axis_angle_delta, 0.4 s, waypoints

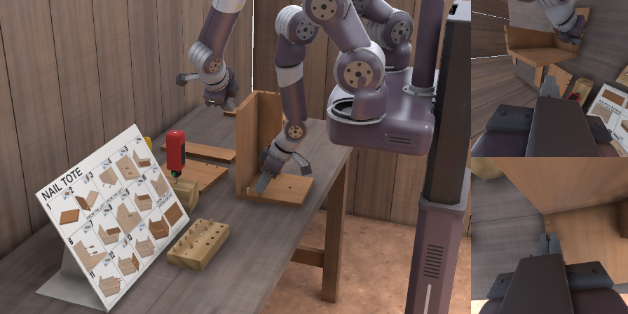R 349 2 805, 43 2 -90, 5 -100 0, 6. L 411 93 1074, 1 -65 -76, 2 76 -65, 0. Base. Camera -181 1560 1663, 33 -85 -42, -93 -36 0

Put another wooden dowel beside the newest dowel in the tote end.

right position: 0.0 -0.1 -0.8; rotation: -0.13 0.99 -0.04 0.2; gripper: 0.0
left position: 0.1 0.0 0.0; rotation: 0.81 0.59 -0.04 0.1
base: 0.0 0.0 0.0
